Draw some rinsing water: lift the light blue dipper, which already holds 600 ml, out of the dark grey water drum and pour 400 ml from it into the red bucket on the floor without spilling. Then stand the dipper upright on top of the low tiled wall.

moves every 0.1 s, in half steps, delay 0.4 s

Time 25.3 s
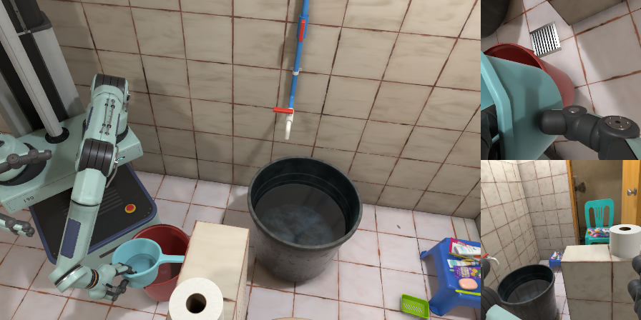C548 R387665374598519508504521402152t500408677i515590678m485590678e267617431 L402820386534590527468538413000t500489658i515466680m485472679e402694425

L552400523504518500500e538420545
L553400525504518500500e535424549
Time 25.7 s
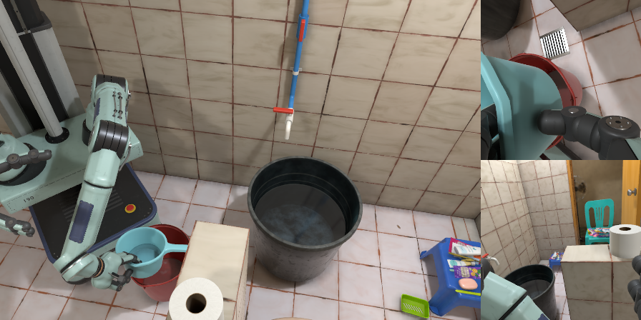C548 R387665374598519508504521402152t500408677i515590678m485590678e267617431 L410802388531591528466538414000t500488658i515466680m485472679e413680432

L554402526503520498500
L555402528503520498500
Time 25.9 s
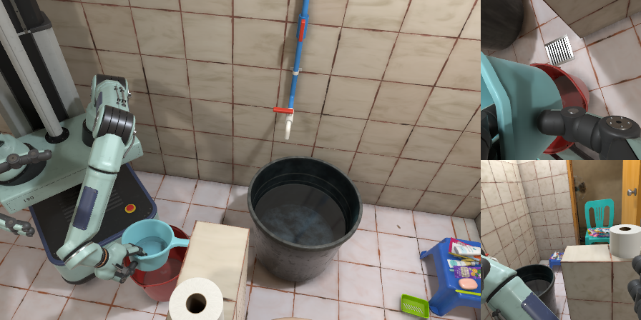C548 R387665374598519508504521402152t500408677i515590678m485590678e267617431 L416791390533591526460538417000t500488658i515466680m485472679e417671437

L555404528503522498500
L554404526503522498500
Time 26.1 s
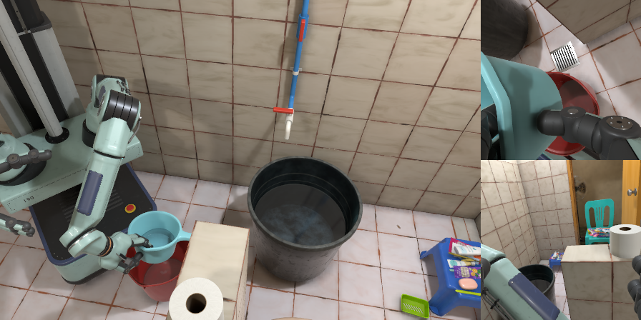C548 R387665374598519508504521402152t500408677i515590678m485590678e267617431 L421780393534591524454539420000t500488658i515466680m485472679e421663443

L557404527503522498500
L557402527502522499500
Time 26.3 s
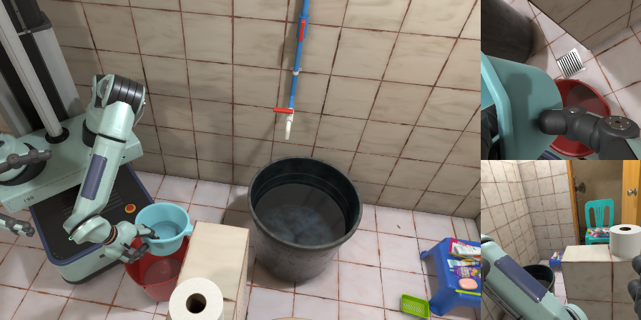C548 R387665374598519508504521402152t500408677i515590678m485590678e267617431 L427770395537591521448539424000t500489658i515466680m485472679e424656450

L559404526502522499500e524458578
L558404524502524499500
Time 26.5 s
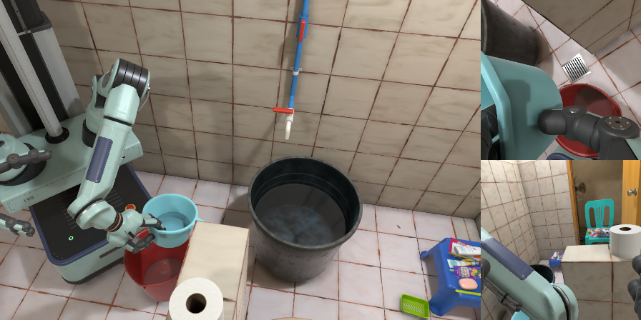C548 R387665374598519508504521402152t500408677i515590678m485590678e267617431 L433760398538591518442539429000t500489658i515466680m485472679e427649457

L559404522502524499500
L557402518502524499500
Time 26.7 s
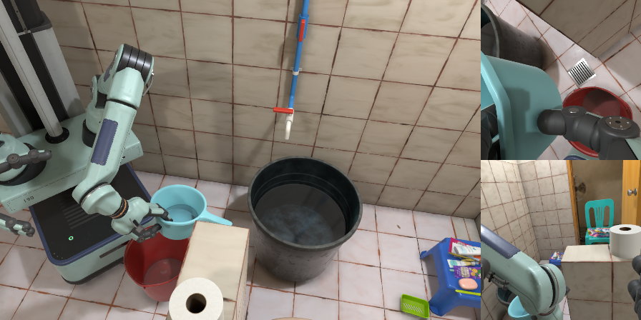C548 R387665374598519508504521402152t500408677i515590678m485590678e267617431 L439750401540590515436539434000t500488658i515466680m485472679e429643466

L559402514502526499500
L560402512502526499500
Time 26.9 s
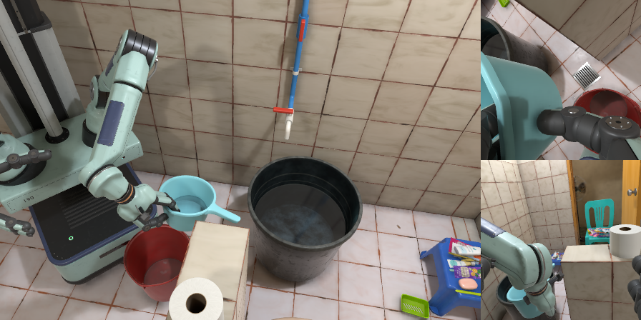C548 R387665374598519508504521402152t500408677i515590678m485590678e267617431 L446739404541591511431539439000t500488658i515466680m485472679e432638475

L561402506501528497500
L562404495501532497500
